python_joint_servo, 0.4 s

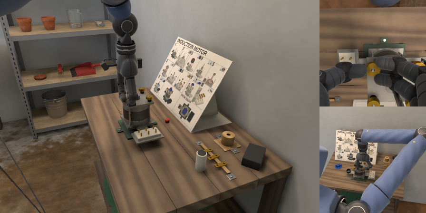R joints 118 31 -112 122 -72 17 88, 629 -98 138, -1 0 -100, -1 100 0, 12, tips 0 -21 158, 15 14 160, -15 13 160. Torso joints 626. Base. Camera 481 -881 542, 28 84 -47, 95 -31 0
arm.servo_j([2.063, 0.541, -1.956, 2.129, -1.254, 0.296, 1.542])
arm.gripper.move(0.012)
arm.move_thumb(0.000, -0.021, 0.158)
arm.move_index(0.015, 0.014, 0.160)
arm.move_middle(-0.015, 0.013, 0.160)
torso.move(0.626)
base.move(0.000, 0.000, 0.000)

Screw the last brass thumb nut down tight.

arm.servo_j([2.063, 0.540, -1.955, 2.130, -1.253, 0.296, 1.540])
arm.gripper.move(0.015)
arm.move_thumb(0.000, -0.023, 0.157)
arm.move_index(0.015, 0.016, 0.160)
arm.move_middle(-0.015, 0.016, 0.160)
